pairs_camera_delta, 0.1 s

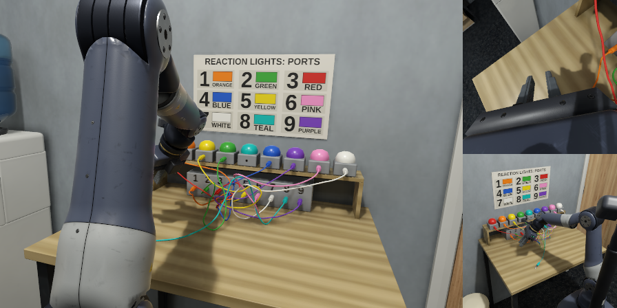R -214 72 823, -51 69 52, 60 -15 78, 26. Base. Camera 1175, 3 -98 -20

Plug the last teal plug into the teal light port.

position x=+7 y=+32 z=-37 rotation rx=+0.1 ry=-15.8 rz=-3.7 | base forward=+0 left=+0 turn_left=+0.0
